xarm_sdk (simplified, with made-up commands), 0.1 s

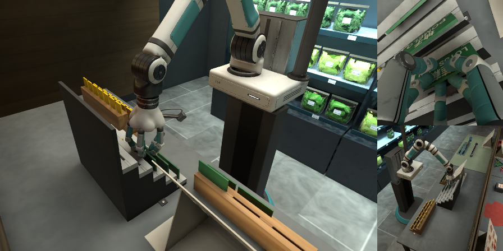R 620 69 159, 12 0 -99, 99 1 12, 24, tips 0 -20 146, 19 -4 147, 11 17 146, -11 16 146, -19 -4 147. Base. Camera 925 573 627, -58 -61 -55, -74 68 3
arm.set_servo_cartesian([620.4, 68.8, 158.8, 173.1, 0.2, 90.6])
arm.set_gripper_position(128)
arm.move_thumb(0.0, -20.2, 145.5)
arm.move_index(19.0, -3.9, 146.6)
arm.move_middle(10.9, 16.7, 145.9)
arm.move_ring(-10.9, 16.2, 146.3)
arm.move_little(-18.9, -3.8, 146.5)
base.move(0.0, 0.0, 0.0)

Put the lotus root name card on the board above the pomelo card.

arm.set_servo_cartesian([620.5, 68.8, 158.9, 173.1, 0.2, 90.7])
arm.set_gripper_position(182)
arm.move_thumb(0.0, -25.7, 145.8)
arm.move_index(26.7, -6.5, 147.5)
arm.move_middle(14.9, 19.7, 145.9)
arm.move_ring(-14.9, 20.2, 146.3)
arm.move_little(-27.9, -6.8, 146.5)
base.move(0.0, 0.2, 0.0)
